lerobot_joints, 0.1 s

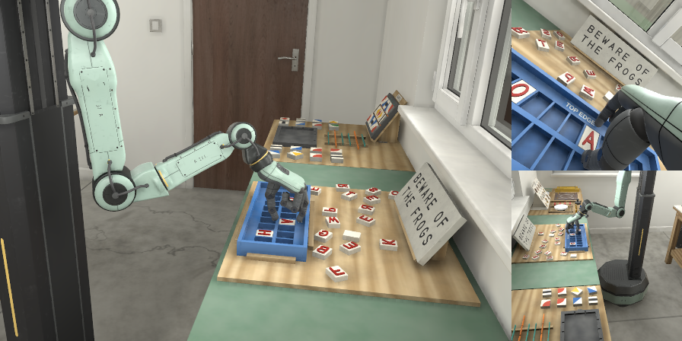R joints -34 -2 118 -15 -80 24, 494 238 55, 3 2 -100, 99 15 4, 30, tips 19 22 148, 19 90 150, 8 53 77, -13 51 68. Torso joints 639. Base. Camera 721 -967 614, -24 91 -33, 96 27 3
{"j1.pos": -34.1, "j2.pos": -2.0, "j3.pos": 117.7, "j4.pos": -15.4, "j5.pos": -79.6, "j6.pos": 23.7, "grip.pos": 26, "thumb_x.pos": 19.3, "thumb_y.pos": 22.2, "thumb_z.pos": 148.5, "index_x.pos": 19.5, "index_y.pos": 89.6, "index_z.pos": 150.3, "middle_x.pos": 8.4, "middle_y.pos": 53.3, "middle_z.pos": 76.6, "ring_x.pos": -13.4, "ring_y.pos": 51.2, "ring_z.pos": 68.3, "t1.pos": 638.8, "forward.pos": 0.0, "left.pos": 0.0, "turn_left.pos": 0.0}

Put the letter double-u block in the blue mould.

{"j1.pos": -34.0, "j2.pos": -0.8, "j3.pos": 118.5, "j4.pos": -14.9, "j5.pos": -81.4, "j6.pos": 22.6, "grip.pos": 29, "thumb_x.pos": 19.3, "thumb_y.pos": 19.8, "thumb_z.pos": 148.5, "index_x.pos": 19.5, "index_y.pos": 93.4, "index_z.pos": 150.3, "middle_x.pos": 8.4, "middle_y.pos": 53.7, "middle_z.pos": 82.9, "ring_x.pos": -13.4, "ring_y.pos": 50.5, "ring_z.pos": 73.6, "t1.pos": 638.9, "forward.pos": 0.0, "left.pos": 0.0, "turn_left.pos": 0.0}
